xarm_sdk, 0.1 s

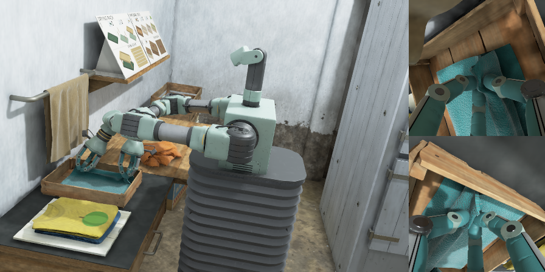R 479 0 867, 13 28 -95, -5 96 28, 3, tips 0 -19 145, 5 0 147, -5 0 147. L 670 2 865, 45 29 -84, 14 -96 -25, 6, tips 0 18 144, 7 -2 147, -8 -1 146. Base. Camera 40 1351 1593, 10 -93 -35, -98 -14 11
right.set_servo_cartesian([479.3, 0.2, 866.8, 163.6, 7.7, -179.3])
right.set_gripper_position(17)
right.move_thumb(0.0, -18.6, 144.6)
right.move_index(5.0, -0.3, 146.6)
right.move_middle(-4.6, -0.2, 147.0)
left.set_servo_cartesian([670.1, 1.8, 864.7, -163.2, -28.5, 0.4])
left.set_gripper_position(38)
left.move_thumb(0.0, 18.1, 144.4)
left.move_index(6.9, -1.7, 146.9)
left.move_middle(-8.1, -1.4, 146.3)
base.move(0.0, 0.0, 0.0)

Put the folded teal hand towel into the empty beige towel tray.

right.set_servo_cartesian([479.2, -9.4, 859.4, 163.6, 7.0, -179.3])
right.set_gripper_position(176)
right.move_thumb(0.0, 4.0, 132.3)
right.move_index(-28.0, -15.7, 116.4)
right.move_middle(28.6, -16.4, 115.6)
left.set_servo_cartesian([671.7, -6.5, 858.2, -163.4, -28.8, 0.5])
left.set_gripper_position(152)
left.move_thumb(0.0, -3.8, 131.7)
left.move_index(-26.1, 14.9, 117.2)
left.move_middle(25.8, 14.9, 117.3)
